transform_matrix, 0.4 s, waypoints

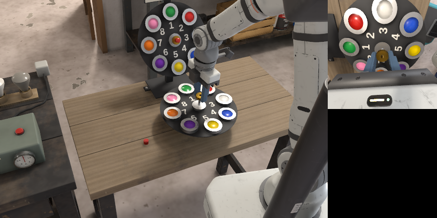R 443 158 133, 0 0 -100, -94 -35 0, 29. Camera -356 446 847, 72 -15 -68, -18 -98 2
matrix: 0.354 -0.935 0.002 0.443 -0.935 -0.354 -0.003 0.158 0.004 -0.001 -1.000 0.133; gripper: 0.029

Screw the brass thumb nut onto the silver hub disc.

matrix: 0.354 -0.935 0.002 0.443 -0.935 -0.354 -0.003 0.158 0.004 -0.001 -1.000 0.117; gripper: 0.021
